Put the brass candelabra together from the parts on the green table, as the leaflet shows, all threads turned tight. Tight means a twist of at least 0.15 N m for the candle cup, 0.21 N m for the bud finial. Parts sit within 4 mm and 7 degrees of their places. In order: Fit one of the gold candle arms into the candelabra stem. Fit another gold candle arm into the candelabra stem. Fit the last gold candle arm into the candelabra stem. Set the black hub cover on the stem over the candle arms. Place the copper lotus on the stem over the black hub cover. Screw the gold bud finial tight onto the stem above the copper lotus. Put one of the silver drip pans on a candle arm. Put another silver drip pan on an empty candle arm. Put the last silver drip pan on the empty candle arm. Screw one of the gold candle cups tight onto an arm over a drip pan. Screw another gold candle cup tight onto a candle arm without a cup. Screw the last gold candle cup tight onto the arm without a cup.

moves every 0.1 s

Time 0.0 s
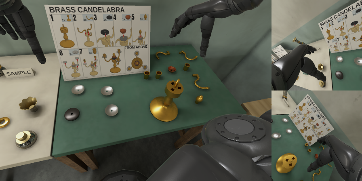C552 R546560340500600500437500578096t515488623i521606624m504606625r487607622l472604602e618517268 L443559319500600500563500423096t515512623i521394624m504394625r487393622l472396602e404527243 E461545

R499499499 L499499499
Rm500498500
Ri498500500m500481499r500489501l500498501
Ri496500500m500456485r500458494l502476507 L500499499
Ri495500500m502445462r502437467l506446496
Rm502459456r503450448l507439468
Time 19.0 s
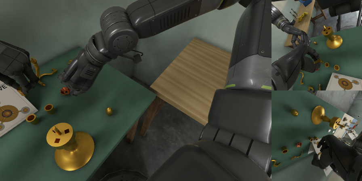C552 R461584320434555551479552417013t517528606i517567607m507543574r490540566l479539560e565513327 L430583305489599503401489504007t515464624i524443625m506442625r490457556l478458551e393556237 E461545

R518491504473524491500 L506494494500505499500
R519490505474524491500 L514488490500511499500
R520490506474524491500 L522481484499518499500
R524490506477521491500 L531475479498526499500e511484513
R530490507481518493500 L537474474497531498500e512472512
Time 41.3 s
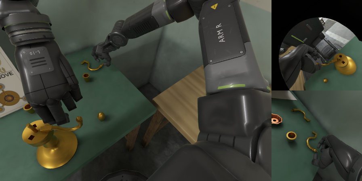C552 R468622376501600500415501553011t518528606i518566607m507544574r490540566l478539559e546528336 L465572283500600500453500589020t515471625i523435626m506436625r490460566l479461559e409537250 E461545

R485501495e495512504
hold
R498499498
hold
hold
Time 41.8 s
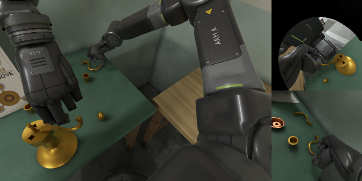C552 R464623376500600500413500550011t518528606i518566607m507544574r490540566l478539559e544531337 L465572283500600500453500589020t515471625i523435626m506436625r490460566l479461559e408537250 E461545

R500501499
R500505499500499500500
R500510499
R500513499
R500513498
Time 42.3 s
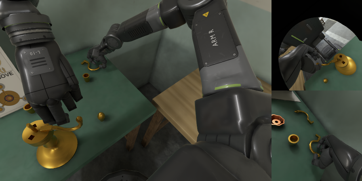C552 R464626376500600500413500549011t518528606i518566607m507544574r490540566l478539559e544533338 L465572283500600500453500589020t515471625i523435626m506436625r490460566l479461559e408537250 E461545

R500512498t500503500i500498500
R499509498t500505500i500495500
R500505499
R500502499i501495500
Rt500497500i501495500
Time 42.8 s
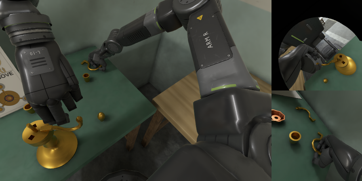C552 R464631376500600500413500549005t518533607i518561607m507544574r490540566l478539559e542535338 L465572283500600500454500589020t515471625i523435626m506436625r490460566l479461559e409537250 E461545

hold
Ri500496501
Ri500496501
Ri500495500
Rt500501500i500499500
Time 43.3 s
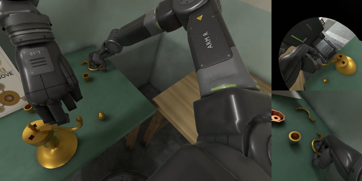C552 R464631376500600500413500549005t518529606i519554608m507544574r490540566l478539559e542535338 L465572283500600500453500589020t515471625i523435626m506436625r490460566l479461559e409537250 E461545

Rt500505498i501497497m500500499r500500499l501500499
Rt501513495i502491494m500500497r500500497l501501498
Rt502518491i503486490l501500497
Ri503486491m500500497r500500497
Rt502516492i503484491m500500497r500500497l500500498
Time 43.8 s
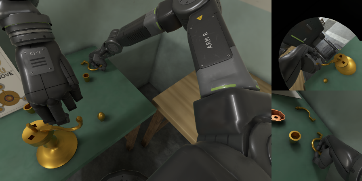C552 R464631376500600500413500549000t518535605i519553606m507544570r490540563l479539556e542535338 L465572283500600500454500589020t515471625i523435626m506436625r490460566l479461559e409537250 E461545

Rm500500497r500500497l500500498
Rm500500497r500500497l501501498
R500499498i504484489m500500497r500500497l501501498
R500499499500498500500
R501499501500496500500m500500497r500501498l500500498
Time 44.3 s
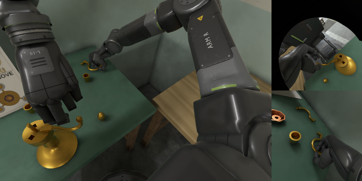C552 R464631376500600500412500548000t518535606i519553607m507544566r491540559l479540553e542536339 L465572283500600500453500589020t515471625i523435626m506436625r490460566l479461559e409537251 E461545

R503499504501493500500
R504499506501490500500e515523505
R505499508500488500500m500501498r499501499l500501499e512519503
R505499508500487500500e502511502
R505499508500488500500e495504501
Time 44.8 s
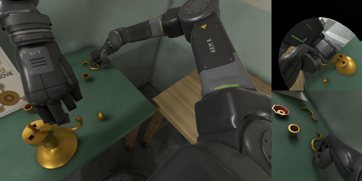C552 R466631380500600500405500532000t518535606i519553607m507545562r490541557l479541552e548543340 L465572283500600500453500589020t515471625i523435626m506436625r490460566l479461559e408537250 E461545

R503499506500490500500r500501499l500501499e495502500
R502499503500494500500e497502500
R501499501
R501499500501499500500
R500499499
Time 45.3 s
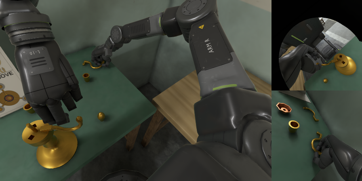C552 R467630382500600500403500525000t518535606i519553607m507545562r490542556l478542551e547543340 L465572283500600500453500589020t515471625i523435626m506436625r490460566l479461559e409537250 E461545

hold
Rt502512494i503488492r500501500
R500495498t500504498i501495498
R500491498t500499500i500501500r500499500
R500491499t500499500r500499500
Rt500498500i500501499
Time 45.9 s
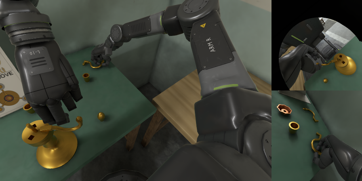C552 R467629381500600500403500525001t517533607i519555608m507545562r490542556l478542551e547542340 L465572283500600500454500589020t515471625i523435626m506436625r490460566l479461559e409537250 E461545

Rt500497500i500501499
Rt500494501i499509500m500499504r500499502l500499501
Rt500494500i499510500m500499506r500499506l501498505
Rt500498499i499508500m500500506r500499505l500499504
Rm499500506l500499503
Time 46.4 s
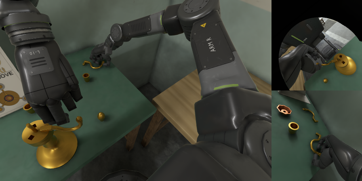C552 R467628381500600500403500525012t517527607i518563607m507544567r490540560l479540554e547542340 L465572283500600500454500589020t515471625i523435626m506436625r490460566l479461559e408537250 E461545

R500496499m499500505r500500502l500500502 Lt500502500i501499500m500498501
R500493499t500501500m500499505r500500502
R501486498m500500502l500500502 Lm500498500
R503479497m500500501r500500502
R510470496502499501500m500500501r500500502l500500502e515480495
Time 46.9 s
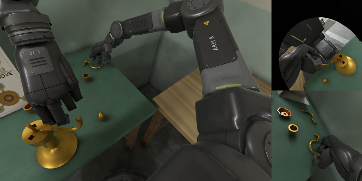C552 R467624381500600500403500525011t517528606i518565607m506544573r490540564l478540557e548539339 L465572283500600500453500589024t515473625i524434626m506434625r490460566l479461559e409537250 E461545

R519464494504498502500r500500502e526477492
R530460492505496503500e541476488
R541458490507495503500
R547459488508495504500l501499501
R550458487509494504500
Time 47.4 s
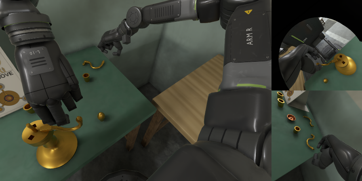C552 R480608379496600509402494519011t517528606i518565607m506543574r490540566l478540559e569528333 L466572283500600500454500589024t515473625i524434626m506434625r490460566l479461559e409537250 E461545

R551458487509494504500
R552459488509494503500
R551460487508494503500
R550460488508494503500
R548461488508494504500
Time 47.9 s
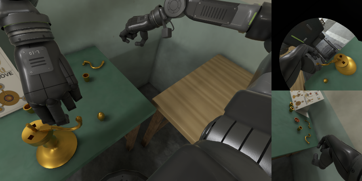C552 R507586373486596524402484507011t517528606i518565607m506543574r490540566l479539560e600539318 L465572283500600500453500589024t515473625i524434626m506434625r490460566l479461559e408537250 E461545

R547462488508494504500e527593481
R544466487508496503500e509588487
R538474488506501503500
R524486487503508504500
R505502487499517505500
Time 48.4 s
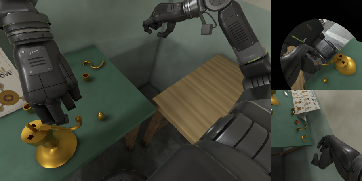C552 R524572368477591535403475503011t517528606i518565607m506543574r490540566l479539560e606575311 L465572283500600500453500589024t515473625i524434626m506434625r490460566l479461559e408537250 E461545

R488518486496525506500
R474530486494531508500
R466534486493533509500
R465534486493533509500e497500503
R467531487494530509500e492494512
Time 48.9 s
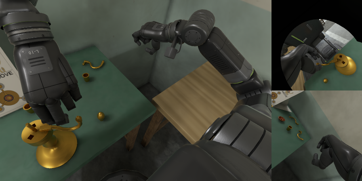C552 R513586362484592535420467550011t517528606i518565607m506543574r490540566l479539560e606583308 L465572283500600500453500589024t515473625i524434626m506434625r490460566l479461559e408537250 E461545

R471528490494528508500e482503519
R474524493495525507500e469524520
R474522495495523506500e454544519
R467523499493526505500e434554520
R458525505490530504500
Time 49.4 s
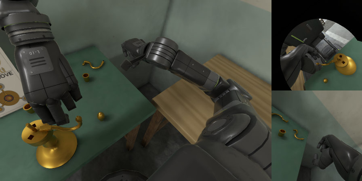C552 R500599359488594532453466581011t517528606i518565607m506543574r490540566l479539560e588596317 L465572283500600500453500589024t515473625i524434626m506434625r490460566l479461559e408537251 E461545

R449522513488533503500
R444521519487534502500
R442518524486535501500
R443518526486534500500
R447519524487532500500
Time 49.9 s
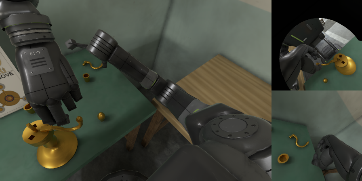C552 R474610368498599514507486599011t517528606i518565607m506543574r490540566l479539560e540606323 L465573283500600500453500589024t515473625i524434626m506434625r490460566l479461559e409537251 E461545

R454522522488528500500
R466523516491521500500
R479524511494514500500
R491520506497508501500
R497515503
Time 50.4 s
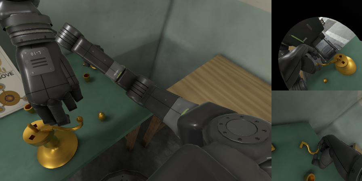C552 R459620375500600500538500592011t517528606i518565607m506543574r490540566l479539560e516601321 L466572283500600500454500589024t515473625i524434626m506434625r490460566l479461559e409537251 E461545

R500508501
hold
hold
hold
R501502499
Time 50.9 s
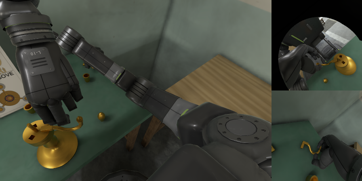C552 R458623375500600500539500592011t517528606i518565607m506543574r490540566l479539560e516602320 L466572283500600500453500589024t515473625i524434626m506434625r490460566l479461559e409537251 E461545

R501505499e503501502
R501510499
R501513499
R501514499
R501512499500501500500t500503500i500498500
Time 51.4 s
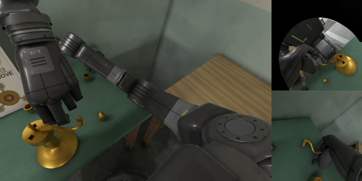C552 R459628375500600500539500592011t517528606i518565607m506543574r490540566l479539560e518603320 L466572283500600500453500589024t515473625i524434626m506434625r490460566l479461559e409537251 E461545

R500509499t500505500i500495500
R500506498
Ri501495500
R500500499t500498500i501495500
Rt500496500
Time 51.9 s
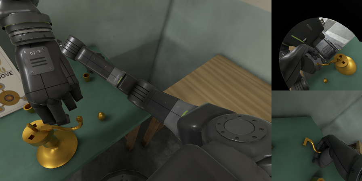C552 R459631375500600500540500592004t517532606i519558607m506543574r490540566l479539560e518604319 L466572283500600500453500589024t515473625i524434626m506434625r490460566l479461559e409537251 E461545

Ri500496500
Ri500496500
Ri500496501
Rt500501500i500499500
Rt501508497i501495497m500500498r500500499l500500499
R500500498t501514494i502490493m500500497r500500497l500500497
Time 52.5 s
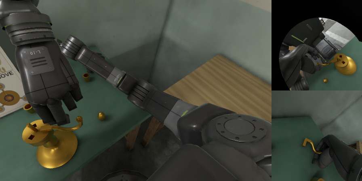C552 R459631376500600500540500592004t517530606i519554607m506543574r490540566l479539560e518604319 L466572283500600500453500589024t515473625i524434626m506434625r490460566l479461559e409537251 E461545

Rt502517492i503486491m500500497l501500497
Rm500500497r500500497
Rt501515493i502484490m500500497r500500497l501501497
Rm500500497
R501498499t502514493m500500497r499500497l500500498
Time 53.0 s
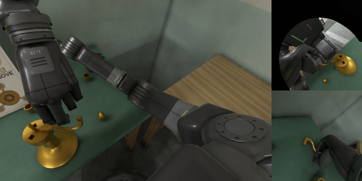C552 R459631375500600500539500592000t517535605i519554608m507544569r491540561l480540555e518604319 L466572283500600500453500589024t515473625i524434626m506434625r490460566l479461559e409537251 E461545

R501495499m500500497r499500497l500500498
R500491499
R500486499t502510495i503487491m500500497r500501498l500501498
R500485499t501506498i502491494m500500497r500501498l500501498
R500486499t501505498
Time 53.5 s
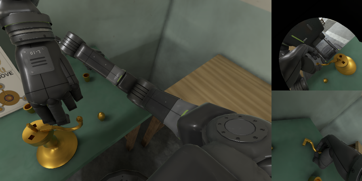C552 R459627375500600500539500592000t518535606i519554608m507544565r490540558l479540552e518603319 L466572283500600500454500589024t515473625i524434626m506434625r490460566l479461559e409537250 E461545

R500489499m500501498r500501499l500501499
Rt501508496i503489492r500502499
Rt501510495i503487491
Rt501511494i503486490
Rt501513493i504484488
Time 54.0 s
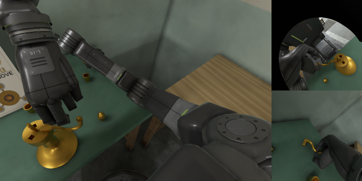C552 R459625375500600500540500592000t518535606i519554608m507545562r490542556l478541551e517602320 L466572283500600500454500589024t515473625i524434626m506434625r490460566l479461559e409537251 E461545

Rt501515492i504483487 B500500499
B496504490
B490511472
B484519454
B480524442
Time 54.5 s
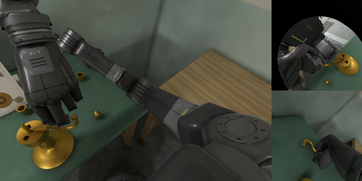C553 R459625374500600500540500592000t518535606i519553608m507545562r490542556l478541551e519602317 L466572282500600499454501589024t515473625i524434626m506434625r490460566l479461559e409537250 E461545

B478524440
B480522444
B485517456
B491510474
hold
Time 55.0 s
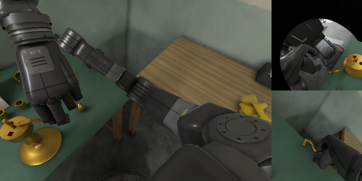C552 R459624376500600500539500592000t518535606i519553608m507545562r490542556l478541551e517602321 L465572283500600500453500589024t515473625i524434626m506434625r490460566l479461559e409537252 E461545

hold
hold
hold
hold
hold
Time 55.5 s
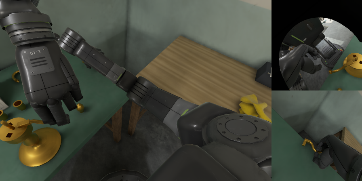C552 R459625375500600500539500592000t518535606i519553608m507545562r490542556l478541551e517602320 L466572283500600500454500589024t515473625i524434626m506434625r490460566l479461559e409537250 E461545

hold
Ri504483486
hold
hold
E502500
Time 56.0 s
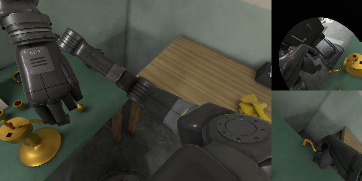C552 R459625375500600500540500592000t518535606i519553608m507545562r490542556l478541551e517602320 L466572283500600500453500589024t515473625i524434626m506434625r490460566l479461559e409537250 E461545

E516499
E542496
E576493
E608491
Rt501514493i504483485 E634489
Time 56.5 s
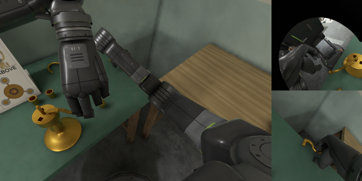C552 R497625381500600500561500579000t518535606i519553608m507545562r490542556l478541551e539602313 L480572290500600500477500597024t515473625i524434626m506434625r490460566l479461559e417537272 E475544

E648488
E650487
E638488
E615490
E582493
